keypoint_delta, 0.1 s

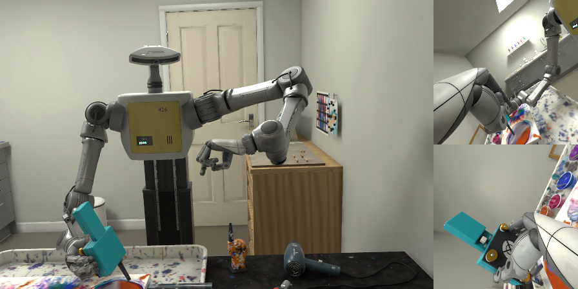R -323 436 904, 89 -32 -32, -25 22 -94, 86, tips 10 1 134, 26 104 137, 7 102 136, -10 103 132. L -51 286 1085, -57 82 0, 82 57 -1, 0, tips 23 -48 86, 19 -52 135, 7 -47 80, -11 -43 71. Base. Camera 1437, -1 18 98, 100 4 0

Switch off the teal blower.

R499499499498506486507504515t499557490i499478502m499480498r500491501 L500500500t500500500i500500500m500500500r500500501 B500500500
